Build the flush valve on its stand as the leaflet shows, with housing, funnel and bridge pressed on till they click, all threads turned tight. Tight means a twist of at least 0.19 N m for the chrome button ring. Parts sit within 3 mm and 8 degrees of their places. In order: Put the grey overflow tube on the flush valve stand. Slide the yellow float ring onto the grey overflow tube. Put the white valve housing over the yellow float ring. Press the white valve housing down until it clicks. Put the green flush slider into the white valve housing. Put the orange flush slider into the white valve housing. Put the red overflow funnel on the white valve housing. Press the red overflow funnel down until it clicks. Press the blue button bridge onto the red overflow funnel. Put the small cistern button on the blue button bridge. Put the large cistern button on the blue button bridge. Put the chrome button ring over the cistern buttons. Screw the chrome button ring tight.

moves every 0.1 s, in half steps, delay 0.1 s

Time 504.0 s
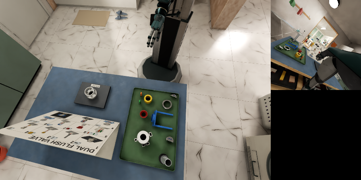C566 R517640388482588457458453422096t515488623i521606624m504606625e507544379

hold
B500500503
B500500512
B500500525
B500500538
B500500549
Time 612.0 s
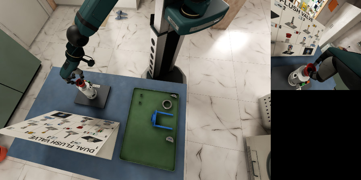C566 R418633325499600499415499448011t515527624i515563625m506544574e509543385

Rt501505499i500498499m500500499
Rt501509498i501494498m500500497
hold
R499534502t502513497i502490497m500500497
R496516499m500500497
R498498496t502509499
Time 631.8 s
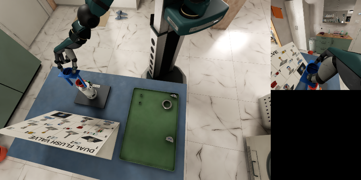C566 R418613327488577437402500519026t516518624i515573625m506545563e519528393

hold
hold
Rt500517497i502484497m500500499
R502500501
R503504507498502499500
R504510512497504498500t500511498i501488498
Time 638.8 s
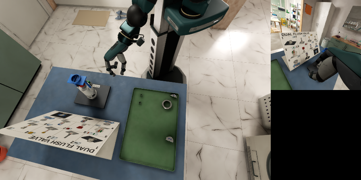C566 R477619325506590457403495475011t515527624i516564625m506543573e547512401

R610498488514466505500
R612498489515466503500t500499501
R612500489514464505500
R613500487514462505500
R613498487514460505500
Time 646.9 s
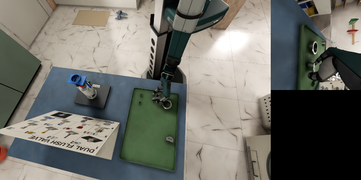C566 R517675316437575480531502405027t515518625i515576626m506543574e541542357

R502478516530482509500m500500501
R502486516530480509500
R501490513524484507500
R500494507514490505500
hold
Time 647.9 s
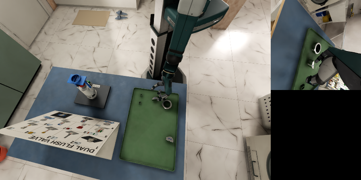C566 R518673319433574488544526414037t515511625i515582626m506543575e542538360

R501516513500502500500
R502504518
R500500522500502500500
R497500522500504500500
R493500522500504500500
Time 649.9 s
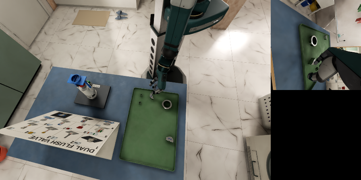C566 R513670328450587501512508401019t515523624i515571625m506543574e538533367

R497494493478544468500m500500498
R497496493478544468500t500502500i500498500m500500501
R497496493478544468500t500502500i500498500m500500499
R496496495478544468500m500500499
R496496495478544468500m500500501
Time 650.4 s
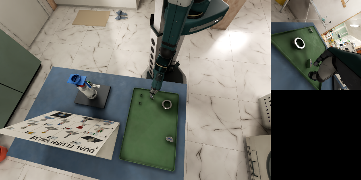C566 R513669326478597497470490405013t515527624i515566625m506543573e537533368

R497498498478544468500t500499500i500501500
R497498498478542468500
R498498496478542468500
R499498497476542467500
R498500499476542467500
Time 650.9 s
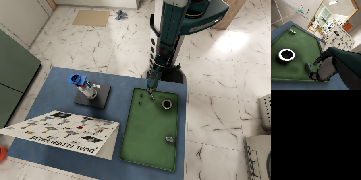C566 R513668324504598480432488428014t515526624i515567625m506543574e535534368

R498500499475542469500t500501500
R498500499477538470500
R498500499481532475500
R500500500486522481500
R500500500492512490500
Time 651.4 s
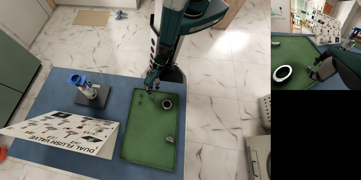C566 R514668323519588457410498457013t515527624i515567625m506543574e533536367

hold
hold
R493510495492506497500
R487520494485514494500
R482526490478518493500
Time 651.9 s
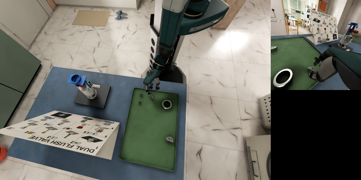C566 R513669322519585451407500464013t515527624i515567625m506543574e531539365

R484530492478518493500
R489532495485512494500
R494532498
R497520501
R500506500499500502500
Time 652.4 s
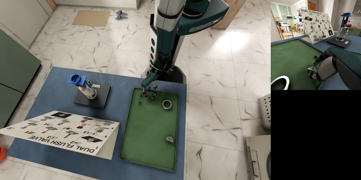C566 R510677320517577438403500474013t515527624i515567625m506543574e526550359

hold
R500500500500500500500t500504500i500497500
hold
Rt500504500i500496500
Rt500503500i500496500
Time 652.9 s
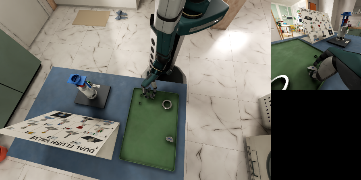C566 R510677320517577438404500474009t515530624i516565625m506543574e526551359

Rt500503500
Rt500503500i500496500
Rt500504500i500496500
Ri500496500
Rt500501500i500499500
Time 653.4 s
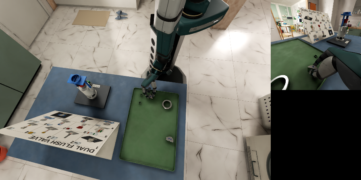C566 R510677320517577438404500474003t515534624i516560626m506543574e526551359

Rt500503499i500497499m500500498
Rm500500497
Rt500505499i501495499m500500497
Rm500500497
Rm500500497
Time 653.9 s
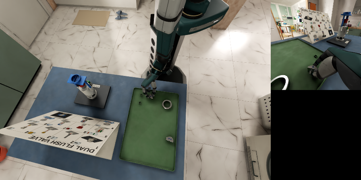C566 R510677320517577438404500474003t515534624i516559625m506544571e526551359

hold
R500496500
R500480500
R500458500
R500430500
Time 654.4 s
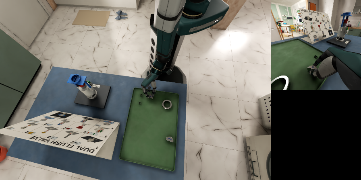C566 R510674320517577438404500474003t515534625i516559626m506544569e528546361

R502408501
R502396501
R500394500
R500394500
R501392498
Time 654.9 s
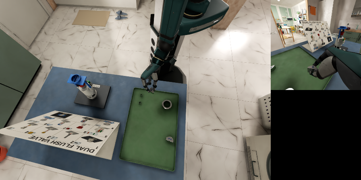C566 R510648320516577438403500474003t515534625i516559626m506544569e541522381

R498394499
R488396499500502500500
R462410503500508500500
R436428505500514500500
R413458506500516500500
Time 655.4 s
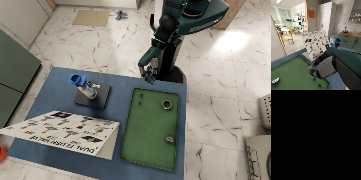C566 R504622320514577437402500478003t515534625i516559626m506544569e554510402

R399484506500518500500
R392496509500520500500
R390500512500518500500
R390500512501518503500t502505499i500497499m500500499
R389502514499516502500
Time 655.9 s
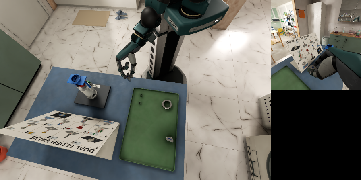C566 R477618322504577436400500495003t515534625i516559626m506544569e545513399

R389502514500516500500
R390502512500516500500
R390502512499514502500
R389502514501514503500
R389502514501512503500
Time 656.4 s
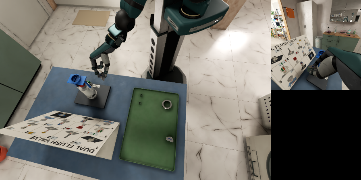C566 R448618324495577436400500509002t516534625i516560626m506544568e531520395

R392502513499512502500
R393502512499512502500
R398504511499510502500
R418510510500508500500
R446514509
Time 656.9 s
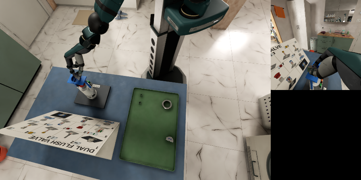C566 R420618326488577437402500518002t516534625i516560626m506544568e517530392

R472510505501502503500t500504499i501496499
hold
R498502503
hold
hold
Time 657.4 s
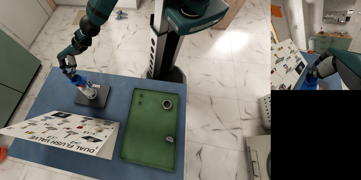C566 R415620327487577438402499520002t516534625i516560626m506544568e515532392

hold
R502506501
R503514499
R503518499
R503514499
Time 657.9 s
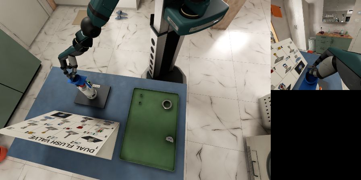C566 R415622327487577437402499520002t516534625i516560626m506544568e514533391

R500508500
hold
hold
hold
hold
Rt500502499i500498499
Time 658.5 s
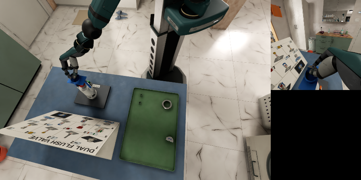C566 R415623327487577437402499520002t516534625i516560626m506544568e514533391

Rt500499500i500499500
Rt500498500i500502500
Rt500496500i500505500
Rt500494500i500507500m500500502
Ri499505500
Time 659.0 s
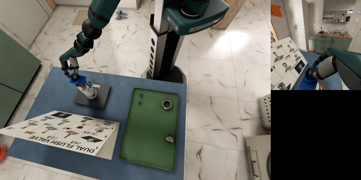C566 R415623327487577437402499520009t516530625i516564626m506544568e514533391

Rt499498500i499502500m500500502
Rm500500502
R502492501m500500502
R502480501m500500502
R500472500m500500502
R500470500m500500502
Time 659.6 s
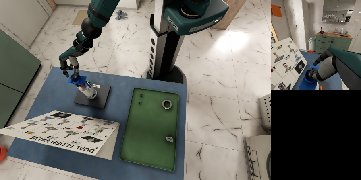C566 R416620327486577437402499520012t515528625i515566626m506544572e515532392

R500478500m500500502
R500488500
hold
hold
hold
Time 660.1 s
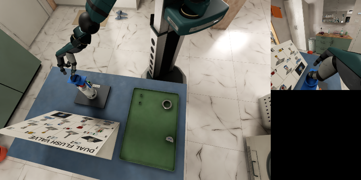C566 R415617327487577438402499520012t515528625i515566626m507543574e516531392

R521502487501496498500t500489500i500511500
R544504474504492498500t500483500i500516500
R568506461505488496500
R582508454506484495500
R588508449509482494500
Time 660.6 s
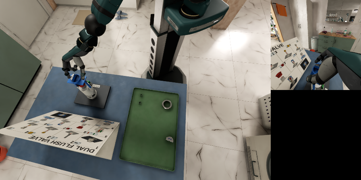C566 R429618320494579439401501511035t515512625i515581626m507544574e522527391

R590508445509480494500
R590508445507482493500
R592508447507482493500
R592508444509480494500
R592508444509478494500
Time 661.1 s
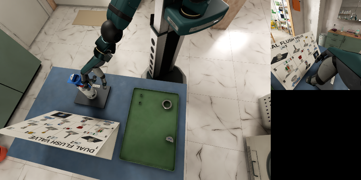C566 R453621306509584446400506494037t515511625i515582626m507543574e530524387

R592508444509480494500
R592508447509480494500
R593508445508478496500
R592508444508478496500
R592508444509478494500
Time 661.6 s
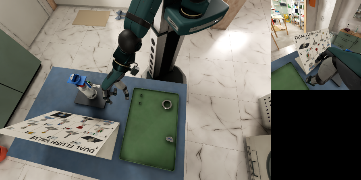C566 R478623293522587456404512475037t515511625i515582626m507543574e537523382

R592508444511478495500
R592508444509478497500
R592508444508478496500
R592508444509478497500
R590508445509478497500
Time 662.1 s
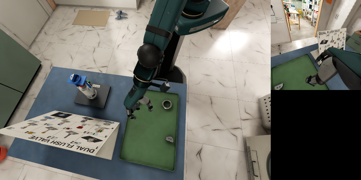C566 R502625279533589470412518457037t515511625i515582626m507543574e543525374

R592510444508478498500
R592510444508478498500
R590516445508480498500
R587528448508480498500
R570554458507484497500
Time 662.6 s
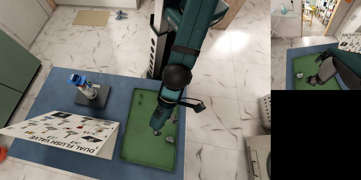C566 R526630265539591485422524442037t515511625i515582626m507543574e550531364

R550580469506490499500
R528598483503494499500
R512604493
R504606501
R500602500
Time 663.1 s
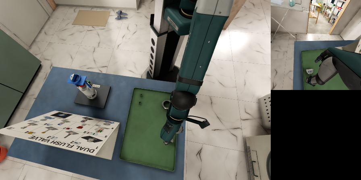C566 R533656261540591490426526439037t515511625i515582626m507543574e549545352

R500586500
R499564502
R499532502
R499510502
hold
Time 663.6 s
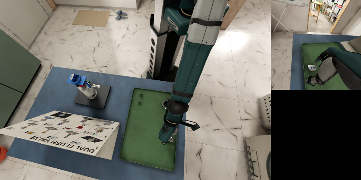C566 R533670261540591489425526439037t515511625i515582626m507543574e548554347

hold
R498512499
R498524499
R500530500
R501528503
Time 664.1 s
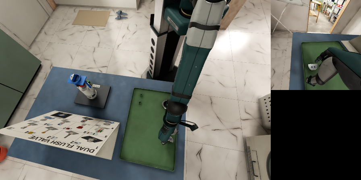C566 R533674261540591489425526439037t515511625i515582626m507543574e547557346

R502518511
R502506518
R503500524
R504500527
R508500524
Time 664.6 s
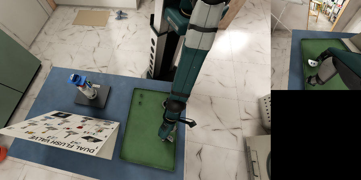C566 R533676266540591489425526439037t515511625i515582626m507543574e547555347

R511500522
R507500512
R499498502
R496482499
R497466498499498502500t500501500
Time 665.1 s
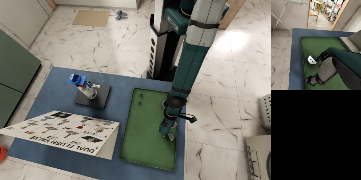C566 R534675268540591489425526439037t515511625i515582626m507543574e548552348

R501468496500484510500t500505500i500496500m500500499
R501482491503468517500t500503500i500497500m499500500
R502492487503456524500t500504500i500496500m500500499
R503496485502450528500t500499500i500499500m500500501
R505498486502448528500t500500499
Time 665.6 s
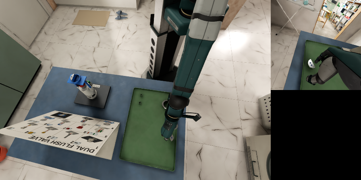C566 R534670266526597501444516418031t515515625i515578626m506544573e549550349

R505498486502450528500i500501500
R503500488502450528500
R503500488501448530500
R505500489501448530500t500500501
R507500490503450531500
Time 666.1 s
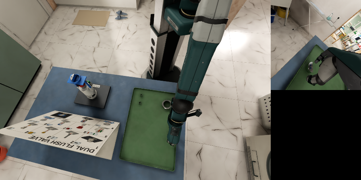C566 R533670263495600509486508401032t515514624i515579626m506543574e551552347

R506500492503450531500
R504500491502450533500
R504502491502450533500
R505502493501454530500
R503502495502462526500
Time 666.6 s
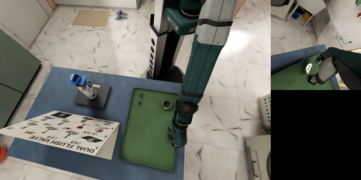C566 R533670261464593501529512405032t515514625i515579626m506544574e553553346

R502502497501472520500
R501502498500486510500
R500500500501496503500
hold
hold
R497504501501506496500
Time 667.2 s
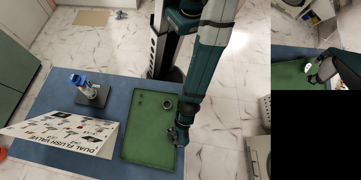C566 R533670260455589496540516410032t515514625i515579626m506544574e554553346

R496508499504512491500
R496512499505514489500
R496516499504514491500
R497520501502510494500
R499522502
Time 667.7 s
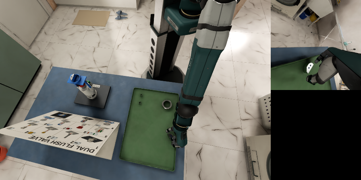C566 R532674260462593503531516406032t515514625i515579626m506544574e552557345

R500514500
hold
hold
Rt500505500i500495500
hold
Rt500505500i500494500
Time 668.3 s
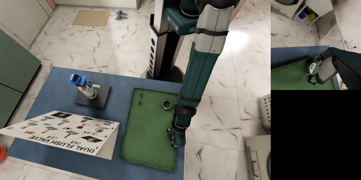C566 R532676260463593503531516406029t515516625i515577626m506544574e552558344

Rt500505500i500494500
Rt500505500i500494500
Rt500505500i500494500
Rt500504499i500496499m500500499
Ri500496499m500500497
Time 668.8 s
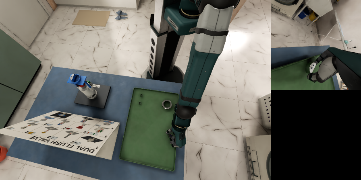C566 R532676260463593503531516406022t515521625i515571626m506543574e552558344

hold
Rm500500497
Rm500500497
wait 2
R500478500
R500454500
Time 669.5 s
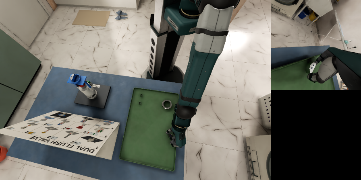C566 R532676260463593503531516406022t515521625i515571626m506544569e552557345

R498426503
R491410506
R468412519499504502500
R440426534501508503500
R422444544501510503500
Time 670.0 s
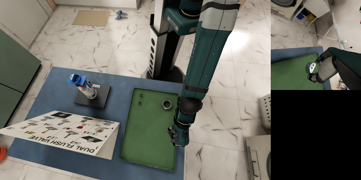C566 R528655263462592503529515405022t515521625i515571626m506544569e551542354

R411460548499512504500
R407468551499512504500
R406468552502512504500
R406468552502512504500
R406470552499514504500
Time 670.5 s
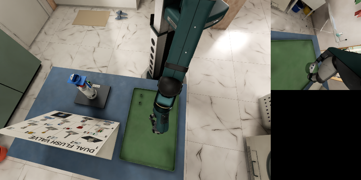C566 R504645277459591508518516403022t515521625i515571626m506544569e543534363

R403470553499514504500
R403470553501512506500
R405470554502512504500
R405470554502514504500
R406468552501514506500
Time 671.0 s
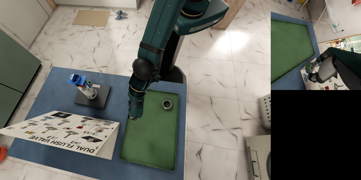C566 R479637291457589513505517402022t515521625i515571626m506544569e535530372

R406468552501512506500
R406470552501512506500
R405470554502512504500
R405470554502512504500
R405470554501512506500
